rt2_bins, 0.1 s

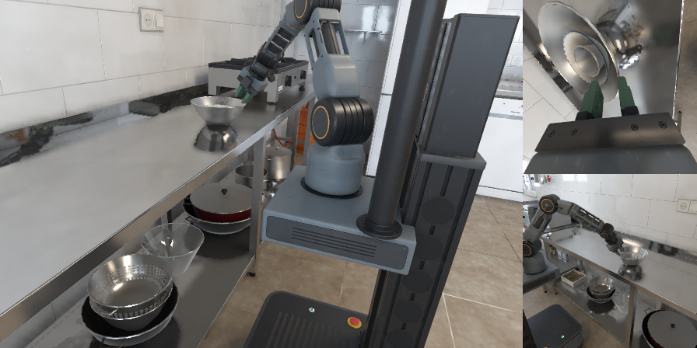R 470 -399 796, 53 -11 -84, -82 15 -55, 26. Camera -9 816 1031, 28 -88 -39, -94 -32 6

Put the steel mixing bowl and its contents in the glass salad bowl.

0 126 130 127 127 127 125 184
